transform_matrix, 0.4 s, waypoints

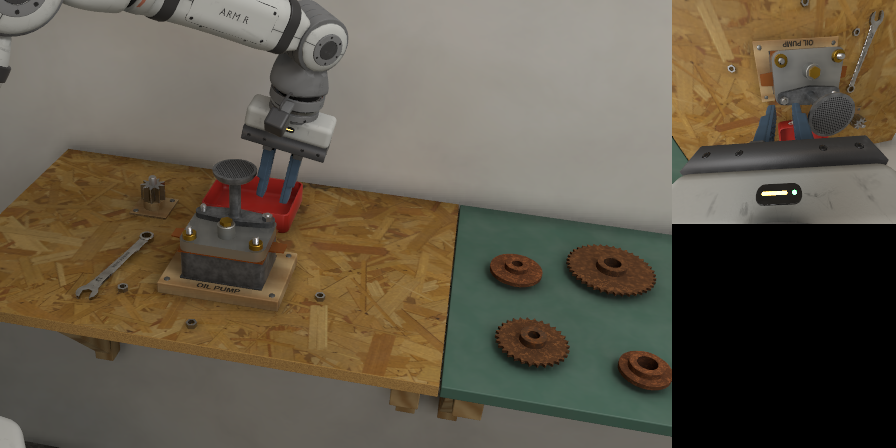R 520 -258 137, -3 19 -98, -19 96 19, 22. Camera -359 -632 685, 81 26 -53, 34 -94 6
matrix: -0.981 -0.190 -0.031 0.520 -0.192 0.964 0.186 -0.258 -0.005 0.189 -0.982 0.137; gripper: 0.022

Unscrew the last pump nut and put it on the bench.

matrix: -0.987 -0.160 -0.032 0.520 -0.164 0.969 0.185 -0.251 0.002 0.187 -0.982 0.102
